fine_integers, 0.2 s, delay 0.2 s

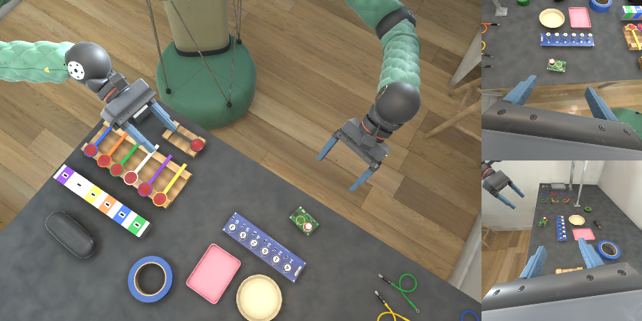R 739 -68 249, 65 60 -46, 74 -62 26, 63. L 831 336 154, 43 -49 -76, -81 -58 -8, 95. Camera 1064 77 976, -33 3 -94, 10 99 0
73892,-6826,24892,-21745,-12374,-14849,6299,83118,33553,15398,24117,-12876,9469,9500

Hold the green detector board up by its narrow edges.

74629,-3798,23539,-22182,-13622,-14027,5199,88836,29166,10899,25755,-12926,6303,9200
